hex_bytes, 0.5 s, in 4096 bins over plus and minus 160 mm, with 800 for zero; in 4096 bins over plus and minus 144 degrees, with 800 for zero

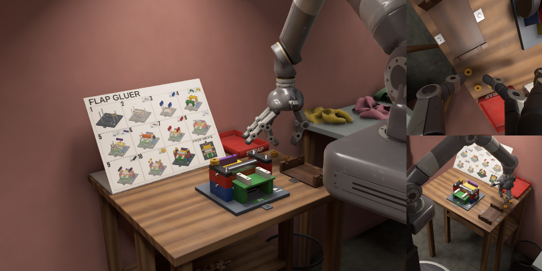R 247 461 1309, 0 100 0, -100 0 -6, 36, tips 0 -31 176, 30 124 157, 0 29 178, -30 125 157. Base. Camera 547, -1 32 95, 100 4 0

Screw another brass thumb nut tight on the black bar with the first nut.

76B7398FF8058007ADC19800800800800800800800800800800800800800800800
